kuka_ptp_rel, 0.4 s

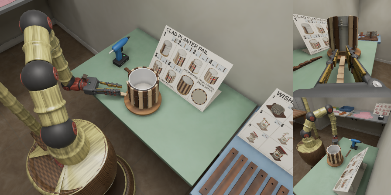R joints -58 35 31 114 -67 90 1, 399 108 71, 58 -81 0, -81 -58 0, 28. Torso joints 122. Base. Camera 23 -472 1001, 40 38 -83, 69 -72 0

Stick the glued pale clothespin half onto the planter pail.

PTP_REL {A1 -0.24, A2 0.10, A3 -0.05, A4 -0.18, A5 0.24, A6 0.03, A7 -0.12}
